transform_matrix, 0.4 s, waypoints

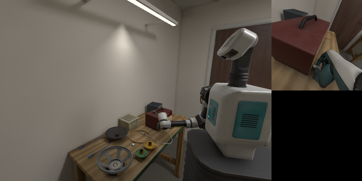R 285 -527 28, 31 -21 -93, -56 -83 -1, 0, tips 18 37 106, 18 57 108, 7 45 62, -10 43 56, -22 42 51. Base. Camera 325 591 646, 17 -96 -22, -98 -18 0
matrix: 0.766 -0.561 0.313 0.285 -0.523 -0.828 -0.205 -0.527 0.374 -0.006 -0.927 0.028; gripper: 0.000; thumb: 0.018 0.037 0.106; index: 0.018 0.057 0.108; middle: 0.007 0.045 0.062; ring: -0.010 0.043 0.056; little: -0.022 0.042 0.051
base: 0.000 0.000 0.000

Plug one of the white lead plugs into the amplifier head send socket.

matrix: 0.774 -0.546 0.321 0.296 -0.505 -0.838 -0.207 -0.533 0.382 -0.002 -0.924 0.031; thumb: 0.021 0.058 0.092; index: 0.023 0.036 0.092; middle: 0.007 0.045 0.063; little: -0.021 0.042 0.051
base: 0.001 0.000 0.000
